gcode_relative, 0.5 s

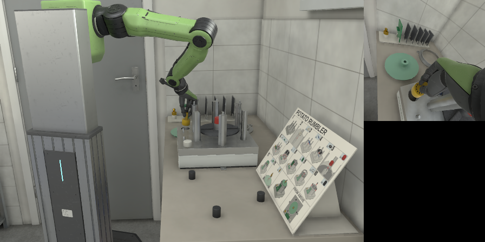R 307 -378 922, 1 8 -100, 88 -48 -3, 3, tips 14 38 124, 23 53 125, 6 59 125, -10 44 55. Base. Camera -1170 -737 1360, 92 24 -30, 24 -97 -2

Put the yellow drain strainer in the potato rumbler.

G91 G1 X-5.6 Y3.9 Z-2.4 A0.7 B0.9 C0.9 S0.0
M100 (thumb) -0.6 -3.1 1.6
M100 (index) 0.9 2.2 0.6
M100 (middle) 0.3 1.7 0.3
